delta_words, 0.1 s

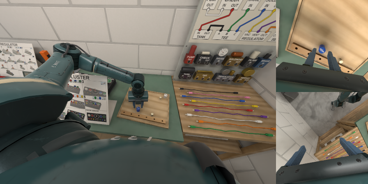R 553 134 -81, 0 100 0, -86 0 52, 110. L 1 511 352, 0 100 0, 100 0 3, 37. Base. Head 31 47. Camera 572, 0 73 68, 100 0 0

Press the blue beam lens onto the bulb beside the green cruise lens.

R right 0 L down 11 E499500
